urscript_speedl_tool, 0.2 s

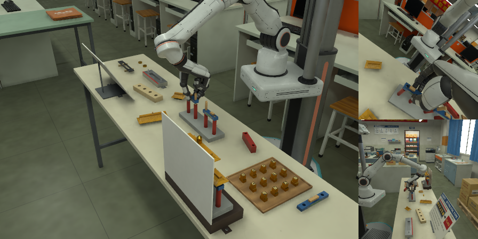R 47 659 1288, -1 100 1, 86 1 51, 15, tips 21 46 177, 33 83 178, 9 82 178, -14 61 80, -31 59 72. Base. Camera 781, -1 52 86, 100 2 0

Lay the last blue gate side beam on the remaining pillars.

speedl(in_tool([0.000, 0.000, 0.009, 0.00, 0.00, 0.00]), a=5)
rq_move(254)
set_thumb([0.000, 0.000, 0.000])
set_index([0.000, 0.000, 0.000])
set_middle([0.000, 0.000, 0.000])
set_ring([0.000, 0.000, 0.000])
set_little([0.000, 0.000, 0.000])
set_base([0.000, 0.000, 0.00])
